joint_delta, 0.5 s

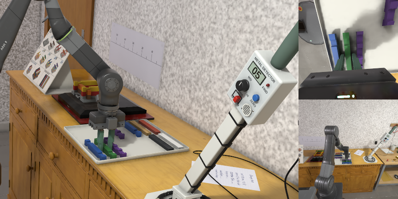R joints 14 39 94 0 47 -105, 492 -177 22, 0 0 -100, 100 2 0, 24. Torso joints 443. Base. Camera -39 -1327 559, 49 83 -27, 87 -48 10

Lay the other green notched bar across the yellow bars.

R500488497500516499484 B500500500
